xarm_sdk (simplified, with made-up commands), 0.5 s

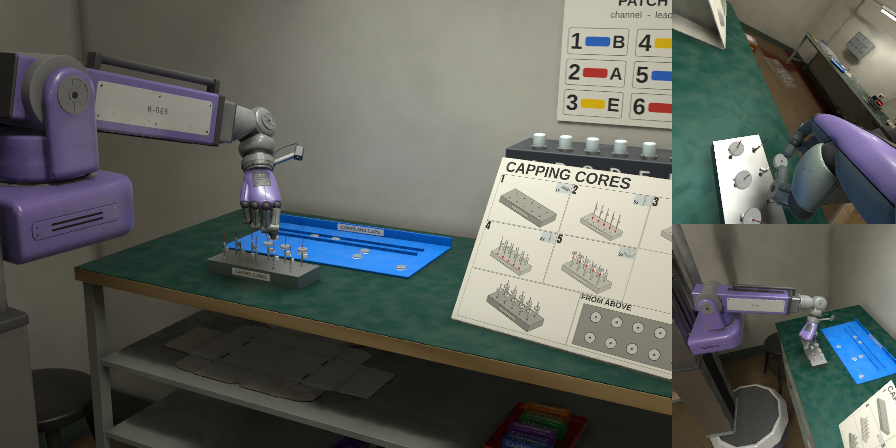R 479 -90 887, 2 0 -100, -70 -72 -2, 0, tips 17 33 104, 19 61 104, 7 33 70, -7 29 64, -17 31 57. Base. Camera -720 -1119 1341, 78 57 -26, 59 -81 0
arm.set_servo_cartesian([479.5, -89.9, 887.3, -178.9, -0.9, -44.2])
arm.set_gripper_position(0)
arm.move_thumb(17.5, 33.4, 104.5)
arm.move_index(18.7, 61.2, 104.3)
arm.move_middle(6.9, 32.6, 70.2)
arm.move_ring(-7.5, 28.8, 64.4)
arm.move_little(-16.6, 30.6, 56.9)
base.move(0.0, 0.0, 0.0)

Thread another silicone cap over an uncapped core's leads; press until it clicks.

arm.set_servo_cartesian([483.2, -91.7, 886.8, -178.9, -0.8, -44.2])
arm.move_thumb(17.6, 37.7, 102.2)
arm.move_index(19.6, 56.5, 102.1)
arm.move_middle(6.7, 32.2, 70.9)
arm.move_ring(-7.9, 28.8, 63.5)
arm.move_little(-15.9, 30.7, 58.3)
base.move(0.1, -0.3, 0.0)
